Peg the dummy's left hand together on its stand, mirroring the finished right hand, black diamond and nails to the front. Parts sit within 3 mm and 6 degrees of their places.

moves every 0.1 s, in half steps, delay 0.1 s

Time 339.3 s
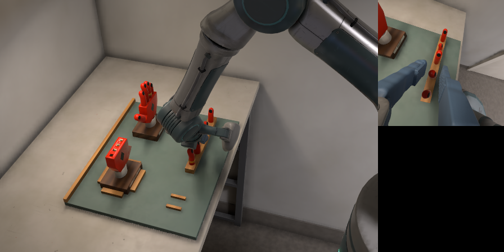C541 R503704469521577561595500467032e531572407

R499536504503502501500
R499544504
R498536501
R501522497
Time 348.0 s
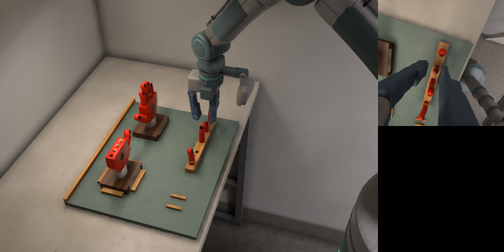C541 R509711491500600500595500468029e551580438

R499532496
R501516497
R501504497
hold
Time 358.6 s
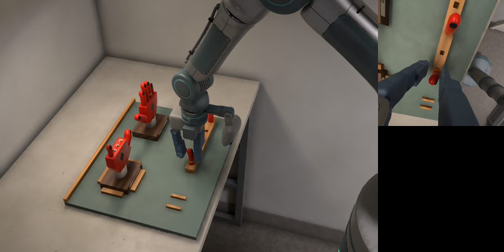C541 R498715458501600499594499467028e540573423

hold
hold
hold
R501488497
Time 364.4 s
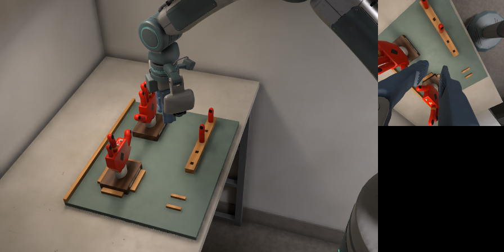C541 R487686467501600500518499402028e545564419

R595544548502580500500
R577548538502562500500
R551548525502542500500
R527546512500522500500
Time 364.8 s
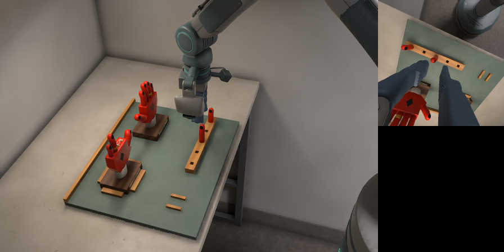C541 R503698476500600500470500405028e550566426

R511542503
R504528499
R501512496
hold
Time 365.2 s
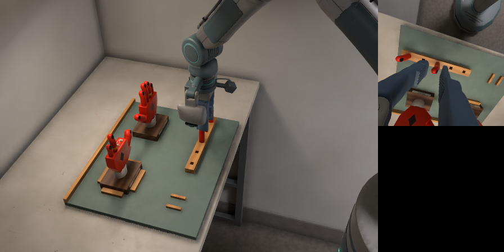C541 R504703476500600500468500405028e549569429

hold
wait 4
R499496496
hold
hold
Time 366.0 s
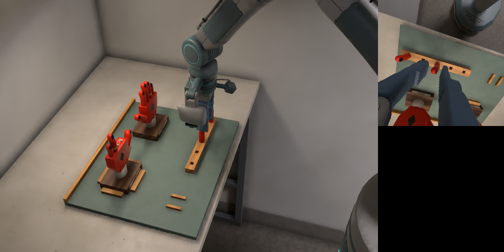C541 R503703476500600500469500405028e549569428

hold
R504510499
R504524499
R502536499500502500500
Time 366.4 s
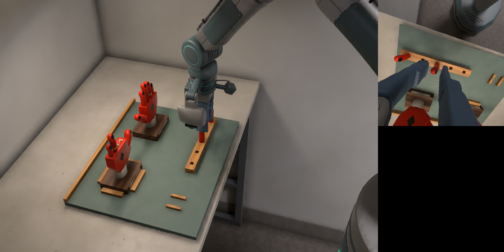C541 R504705476500600500469500405028e548571429

R502538499
R501534497
R501526497
R501512497
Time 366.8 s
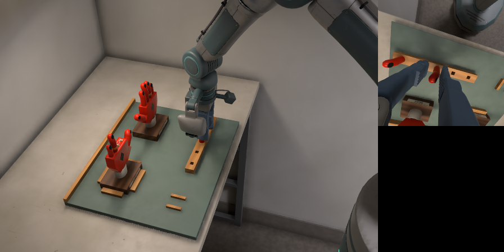C541 R504713476500600500468500405028e546576431

hold
hold
hold
hold
R499498498500500500472
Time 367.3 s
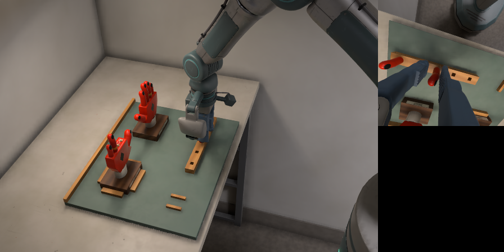C541 R504714476500600500468500405028e546576432

hold
hold
hold
R501488497
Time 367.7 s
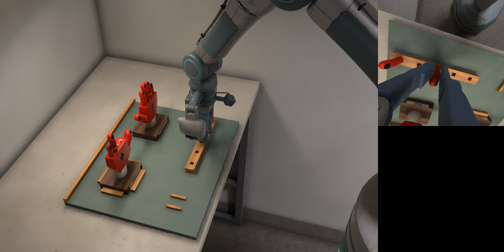C541 R504714476500600500468500405015e546576432

R501474497
R499458496500496500500
R493450492500490500500
R474444485500476500500
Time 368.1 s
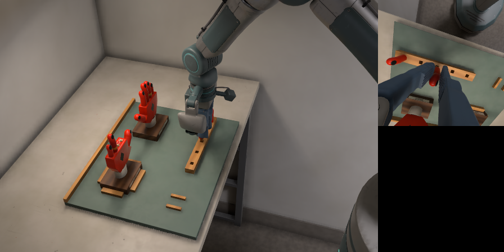C541 R503707476500600500471500404015e548572429

R448436474499456498500
R425432463500438498500
R413434456500424498500
R411440456498416498500
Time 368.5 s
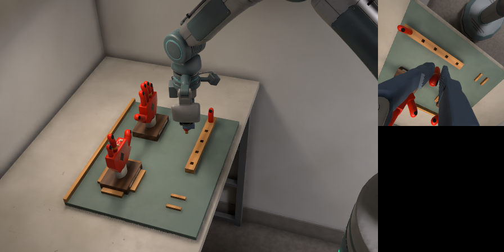C541 R489694469501600500512499401015e544568422

R411444457496412498500
R411450456496410499500
R407452454498410499500
R405458454497418501500
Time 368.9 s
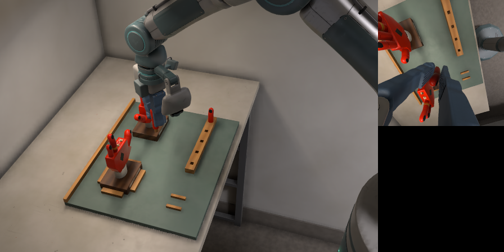C541 R470683461504600499569497428015e536571415

R407466455497428500500
R419480461498444501500
R440494470500462500500
R465510481500478500500
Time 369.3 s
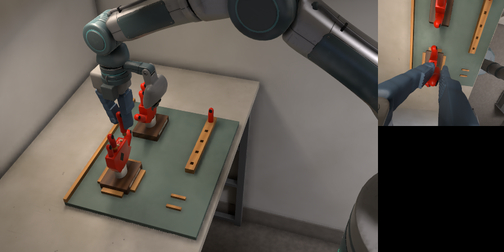C541 R453679453505600499592495462015e528580411

R485522491
R497522497499496503500
hold
hold
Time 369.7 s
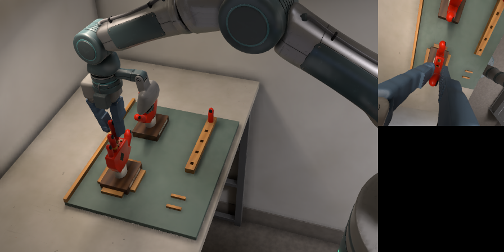C541 R451683452504600499594495467015e526583411

hold
hold
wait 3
R504498501
hold
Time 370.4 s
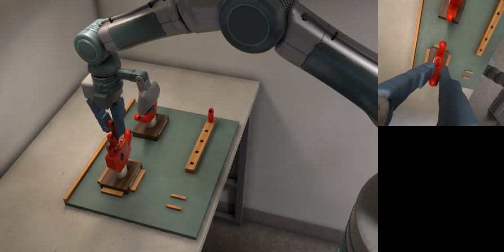C541 R451683452504600499594496467015e526583411

hold
hold
R503500497
R502504495
R502510495
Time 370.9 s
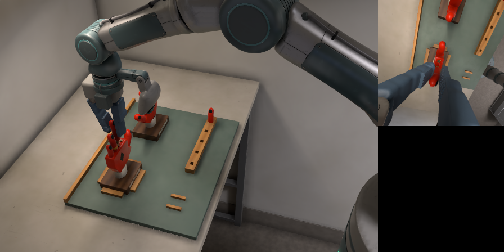C541 R451684452504600499594496467015e526583411

R503518497
R504522499
R504520499
R502512499
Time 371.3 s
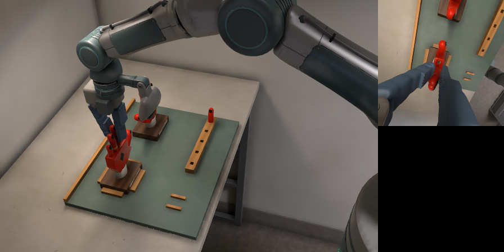C541 R451688452504600499594496467015e526585411

hold
hold
hold
R504498499500500500513
hold
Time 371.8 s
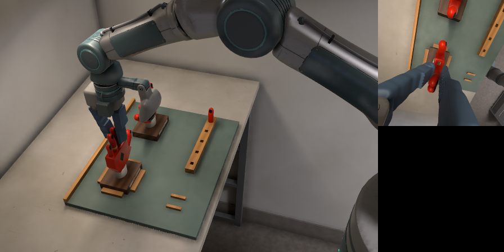C541 R451689452504600498594496467015e525586411

hold
hold
R501494497
R503478497
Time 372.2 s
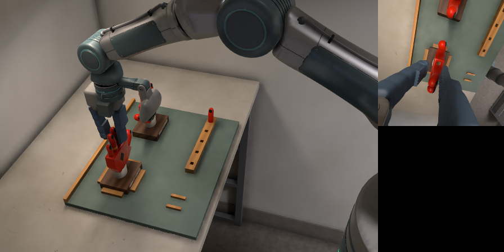C541 R451689452504600498594495467028e525585411

R506460498
R509450501500502500500
R518454509500508500500
R536468525502518499500
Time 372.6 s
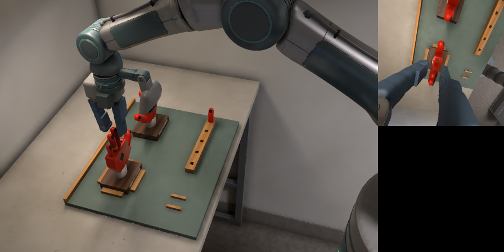C541 R453680452504600499593496465028e528580411

R559484544503532501500
R582500561501550502500
R596510573501564502500
R603518577503576501500
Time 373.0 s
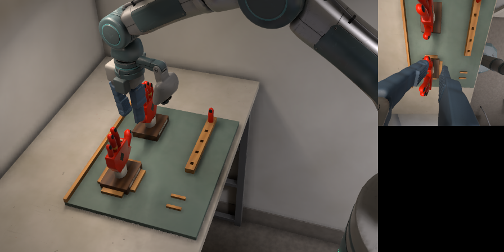C541 R468680464503600499577497436028e536573416

R602522577503582500500
R600526575503586500500
R600532574503586502500
R599538572504584502500
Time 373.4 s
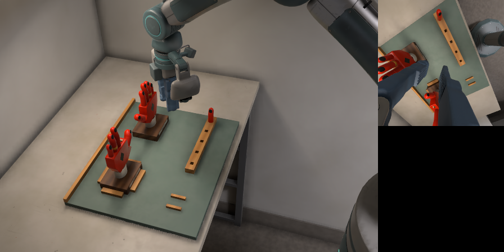C541 R488686480501600499527499404028e546570426

R596540571502578501500
R589544566502566500500
R577546557502554500500
R555546539502538500500
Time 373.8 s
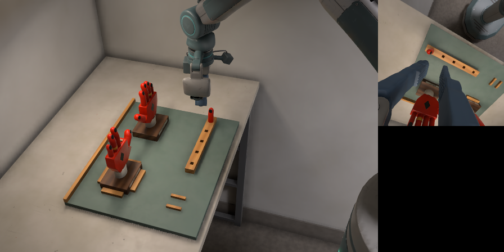C541 R507696494500600499478500403028e553573435

R532544524502522502500
R515540508
R506534500502502499500
R501520497
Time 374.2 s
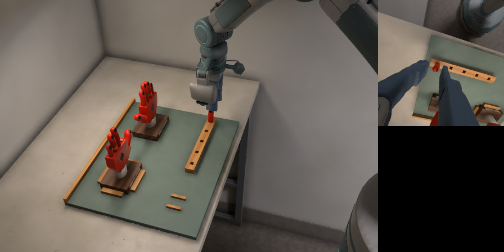C541 R511705498500600500468500405028e554578440

hold
hold
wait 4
R501496496
hold
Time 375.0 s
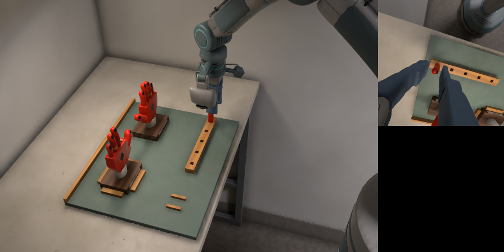C541 R511706498500600500468500405028e554578440

hold
hold
R501516497
R502536499498502501500
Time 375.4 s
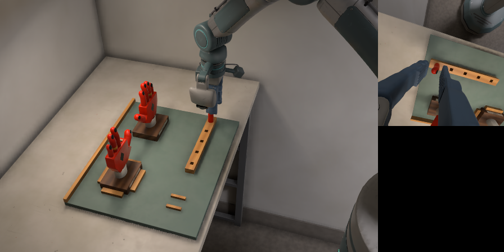C541 R511707498500600501468501405028e553579440

R502546499
R501538502500500500500
R501520497
hold
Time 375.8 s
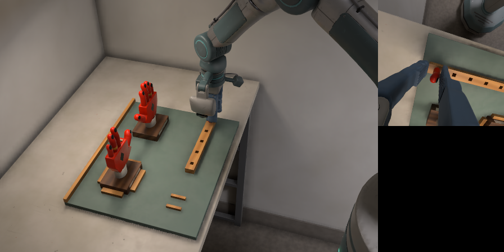C541 R511715498500600500467500405028e552585442

hold
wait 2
R501498497500500500472
hold
hold
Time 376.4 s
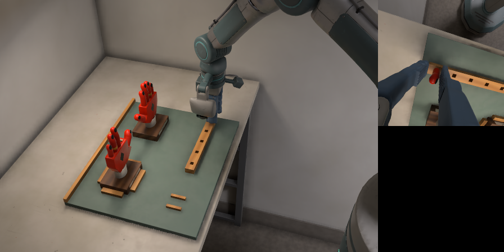C541 R511715498500600500467500405025e552585442

hold
hold
hold
R499488498
R499470498
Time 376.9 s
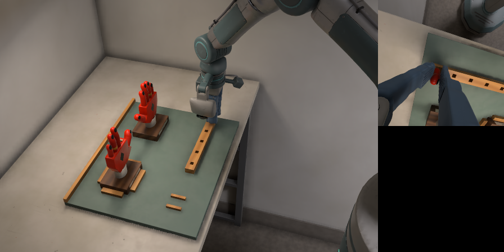C541 R511715498500600500467500405015e552585442

R496454495500496500500
R487448487500490500500
R466442473499476498500
R440436453499458498500
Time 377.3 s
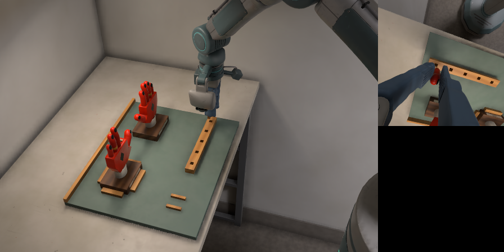C541 R508705496500600500475500403015e552579439

R419432438500440498500
R408434429498426498500
R403440427496416498500
R401446427496410498500
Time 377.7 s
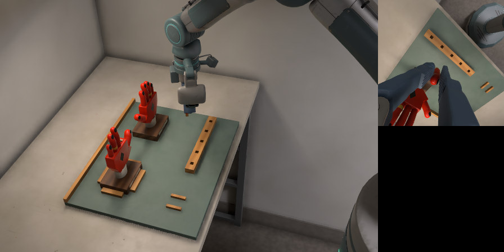C541 R489692483502600499526498403015e545574428

R400450425496408499500
R398454424496410498500
R399458424496418499500
R402466426497428500500
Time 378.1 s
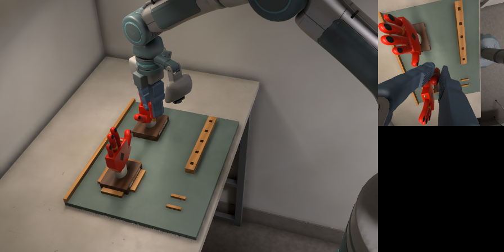C541 R468683468505600498578495438015e535576419

R414480435497444500500
R432494450498462501500
R458510467498478501500
R481522484499488503500
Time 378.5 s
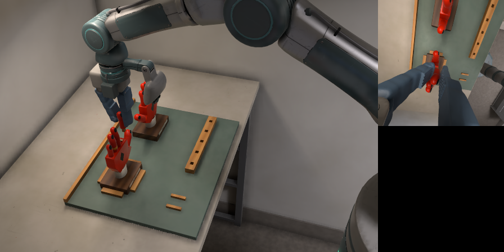C541 R453681457506600499593494465015e527584413

R496522495
R504512499500500500500
hold
hold
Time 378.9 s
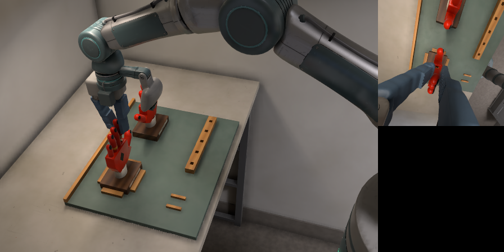C541 R453685456506600498594494466015e526586413

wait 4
R504496501
hold
hold
hold
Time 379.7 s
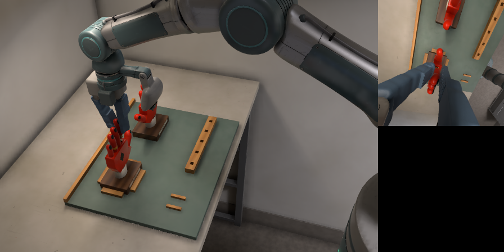C541 R453684457506600498594494466015e527585413

R503502497
R502506495
R502512495
R501516497
R502520499498500501500
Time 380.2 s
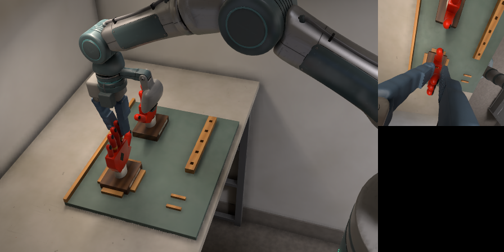C541 R453687456506600498594494466015e526587413

R502520499
R504512499
hold
hold
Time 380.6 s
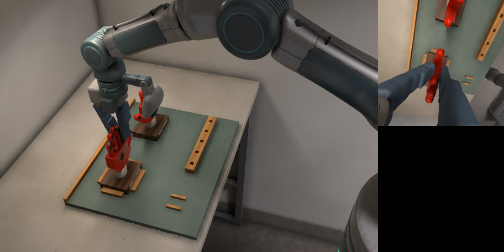C541 R453690456505600498594494466015e526588414

hold
R502498499500500500513
hold
hold
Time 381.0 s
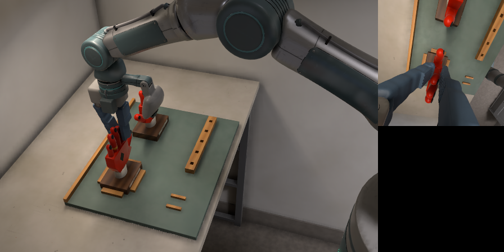C541 R453690456505600498594494466023e526588414

hold
hold
R505496496
R505488496
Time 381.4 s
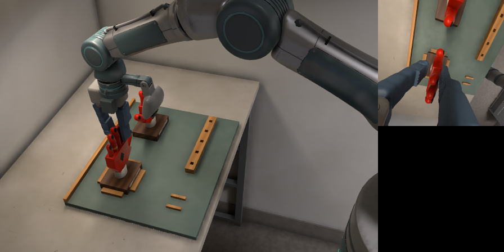C541 R453690456505600497594494466028e526588414

R506468498
R504444499
R502426499
R501422497
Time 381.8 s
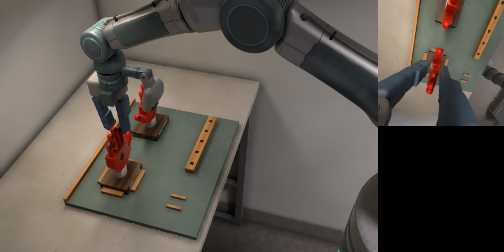C541 R453681456505600498594494466028e528583413

R501436497
R502458499
R502480499
R504492499
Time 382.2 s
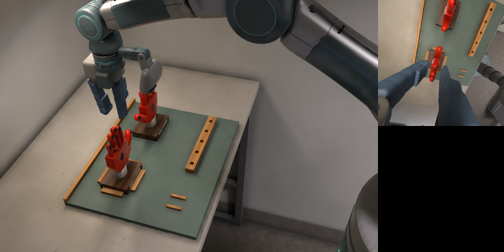C541 R453672456505600498594494466028e529580412

hold
hold
hold
hold
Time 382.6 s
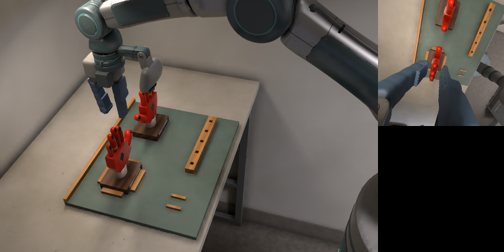C541 R453671456505600498594494466028e529579412

hold
hold
hold
hold
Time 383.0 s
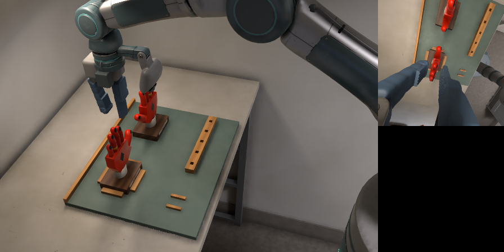C541 R453671456505600498594494466028e529579412

hold
hold
hold
hold
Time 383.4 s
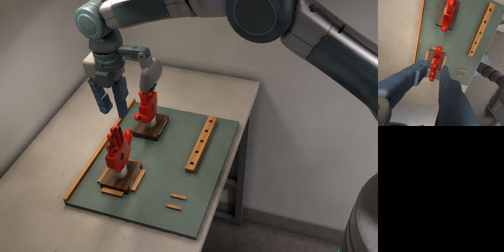C541 R453671456505600498594494466028e529579412

done
